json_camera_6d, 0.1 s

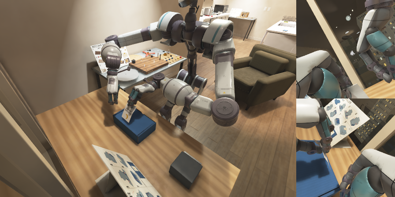R -214 18 917, -4 78 63, -6 62 -78, 0, tips 22 49 151, 30 66 153, 6 68 153. L -103 37 859, -50 86 4, 41 20 89, 0, tips 22 -50 152, 32 -64 154, 5 -66 154. Base. Camera 751, 4 -79 -62
{"right": {"position": [-0.214, 0.018, 0.917], "rotation": [0.997, 0.073, -0.024, -0.064, 0.624, -0.779], "gripper": 0.000, "thumb": [0.022, 0.049, 0.151], "index": [0.030, 0.066, 0.153], "middle": [0.006, 0.068, 0.153]}, "left": {"position": [-0.103, 0.037, 0.859], "rotation": [-0.759, -0.461, 0.460, 0.414, 0.204, 0.887], "gripper": 0.000, "thumb": [0.022, -0.050, 0.152], "index": [0.032, -0.064, 0.154], "middle": [0.005, -0.066, 0.154]}, "base": [0.000, 0.000, 0.000]}

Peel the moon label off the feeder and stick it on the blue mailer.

{"right": {"position": [-0.199, 0.053, 0.890], "rotation": [0.978, -0.097, 0.185, 0.205, 0.615, -0.762], "gripper": 0.004, "thumb": [0.022, 0.046, 0.154], "index": [0.030, 0.070, 0.154], "middle": [0.006, 0.070, 0.154]}, "left": {"position": [-0.105, 0.054, 0.875], "rotation": [-0.756, -0.466, 0.459, 0.412, 0.206, 0.887], "gripper": 0.000, "thumb": [0.022, -0.064, 0.147], "index": [0.029, -0.051, 0.148], "middle": [0.006, -0.060, 0.151]}, "base": [0.000, 0.000, 0.000]}
